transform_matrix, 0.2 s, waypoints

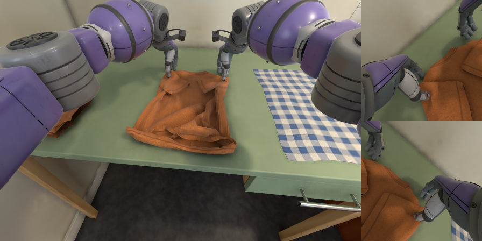R 776 -93 828, -5 -1 -100, 99 11 -5, 44, tips 15 17 124, 21 76 125, 4 77 125, -13 77 122. L 777 102 829, -5 1 -100, -99 14 5, 44, tips 15 -18 124, 21 -76 125, 4 -77 125, -13 -77 121. Base. Head 6 46. Camera 208 8 1145, 69 7 -72, 10 -100 0
right matrix: -0.107 0.993 -0.052 0.776 0.994 0.106 -0.008 -0.093 -0.002 -0.053 -0.999 0.828; gripper: 0.044; thumb: 0.015 0.017 0.124; index: 0.021 0.076 0.125; middle: 0.004 0.077 0.125; ring: -0.013 0.077 0.122
left matrix: -0.141 -0.989 -0.047 0.777 -0.990 0.140 0.007 0.102 -0.001 0.047 -0.999 0.829; gripper: 0.044; thumb: 0.015 -0.018 0.124; index: 0.021 -0.076 0.125; middle: 0.004 -0.077 0.125; ring: -0.013 -0.077 0.121
base: 0.000 0.000 0.000
head: 0.100 0.800

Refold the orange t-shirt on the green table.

right matrix: -0.107 0.993 -0.046 0.776 0.994 0.107 -0.004 -0.093 0.001 -0.046 -0.999 0.822
left matrix: -0.139 -0.989 -0.042 0.777 -0.990 0.138 0.010 0.102 -0.004 0.043 -0.999 0.823; gripper: 0.043; thumb: 0.015 -0.018 0.125; index: 0.021 -0.075 0.125
base: 0.001 0.000 0.000
head: 0.097 0.800
